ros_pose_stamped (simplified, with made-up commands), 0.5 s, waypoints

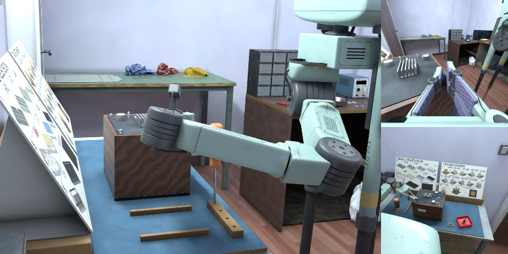R 609 80 194, -38 -91 -17, -92 39 0, 9. Base. Camera 868 1120 441, -25 -94 -24, -97 25 4
pose: {position: {x: 0.6092, y: 0.0804, z: 0.1935}, orientation: {x: 0.425, y: -0.636, z: 0.356, w: 0.538}}
gripper: {position: 0.0089}
base: {forward: 0.0000, left: 0.0000, turn_left: 0.000}

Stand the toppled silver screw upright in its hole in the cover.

pose: {position: {x: 0.6095, y: 0.0804, z: 0.2080}, orientation: {x: 0.425, y: -0.637, z: 0.354, w: 0.536}}
gripper: {position: 0.0148}
base: {forward: -0.0001, left: 0.0001, turn_left: 0.000}
